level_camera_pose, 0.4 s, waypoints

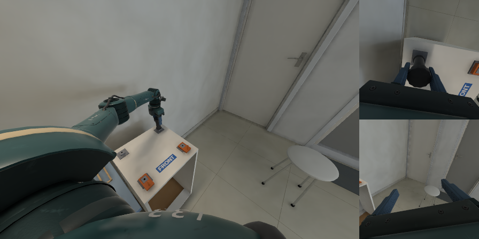R 474 267 -136, 33 12 94, 89 -38 -26, 110. L -150 529 631, 1 100 0, 70 0 -72, 46. Base. Head 33 39. Camera 1333, 0 63 78, 100 0 0
R619567216533512594589462474110 L463632408501600500570500428046 B500500500 E500500

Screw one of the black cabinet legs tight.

L462632408501600499488500401040
